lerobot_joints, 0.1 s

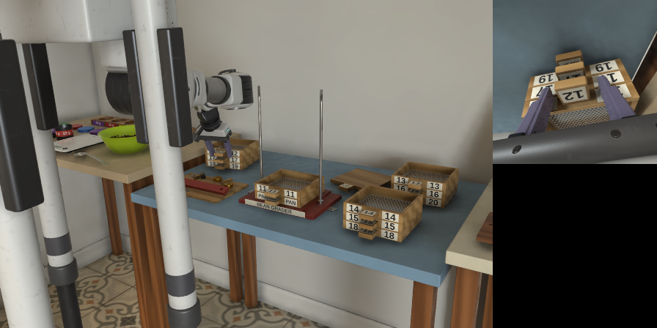R joints 3 81 -99 56 67 -64 57, 916 290 66, 40 2 -92, -8 100 -1, 60. Torso joints 671. Base. Camera -428 -625 535, 82 49 -30, 51 -86 -4
{"j1.pos": 2.6, "j2.pos": 80.9, "j3.pos": -98.8, "j4.pos": 56.5, "j5.pos": 66.7, "j6.pos": -64.1, "j7.pos": 56.8, "grip.pos": 55, "t1.pos": 671.2, "forward.pos": 0.0, "left.pos": 0.0, "turn_left.pos": 0.0}

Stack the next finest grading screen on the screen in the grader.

{"j1.pos": 2.7, "j2.pos": 80.9, "j3.pos": -98.8, "j4.pos": 56.6, "j5.pos": 66.6, "j6.pos": -64.1, "j7.pos": 56.8, "grip.pos": 18, "t1.pos": 671.2, "forward.pos": 0.0, "left.pos": 0.0, "turn_left.pos": 0.0}
